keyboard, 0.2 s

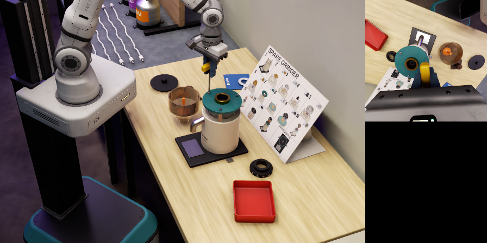R 94 1039 1495, 0 100 0, -70 0 72, 16. Base. Camera 1343, 0 64 76, 100 0 0

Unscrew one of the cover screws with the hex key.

> f3 q11 x16
